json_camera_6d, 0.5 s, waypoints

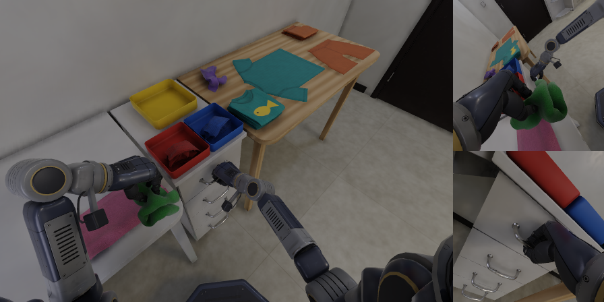R -33 114 835, -25 36 90, -63 -77 13, 0, tips 16 46 122, 19 55 125, 4 49 124, -12 57 121, -28 63 109. L -183 101 535, 8 56 82, -73 60 -33, 12, tips 15 -22 125, 21 -49 125, 6 -49 127, -12 -46 121, -28 -49 109. Base. Head -6 52. Camera 1370, 0 -62 -78
{"right": {"position": [-0.033, 0.114, 0.835], "rotation": [-0.733, 0.535, -0.420, -0.631, -0.765, 0.127], "gripper": 0.000, "thumb": [0.016, 0.046, 0.122], "index": [0.019, 0.055, 0.125], "middle": [0.004, 0.049, 0.124], "ring": [-0.012, 0.057, 0.121], "little": [-0.028, 0.063, 0.109]}, "left": {"position": [-0.183, 0.101, 0.535], "rotation": [0.677, 0.575, -0.459, -0.731, 0.595, -0.333], "gripper": 0.012, "thumb": [0.015, -0.022, 0.125], "index": [0.021, -0.049, 0.125], "middle": [0.006, -0.049, 0.127], "ring": [-0.012, -0.046, 0.121], "little": [-0.028, -0.049, 0.109]}, "base": [0.000, 0.000, 0.000], "head": [-0.098, 0.899]}

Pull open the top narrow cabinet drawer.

{"right": {"position": [-0.024, 0.122, 0.826], "rotation": [-0.736, 0.530, -0.421, -0.626, -0.769, 0.126], "gripper": 0.000, "thumb": [0.020, 0.072, 0.107], "index": [0.020, 0.036, 0.116], "middle": [0.005, 0.041, 0.121], "ring": [-0.012, 0.053, 0.120], "little": [-0.027, 0.059, 0.109]}, "left": {"position": [-0.183, 0.101, 0.535], "rotation": [0.677, 0.576, -0.459, -0.732, 0.595, -0.332], "gripper": 0.000, "thumb": [0.019, -0.062, 0.109], "index": [0.019, -0.029, 0.115], "middle": [0.005, -0.037, 0.120], "ring": [-0.012, -0.043, 0.120], "little": [-0.028, -0.049, 0.109]}, "base": [0.000, 0.000, 0.000], "head": [-0.097, 0.899]}
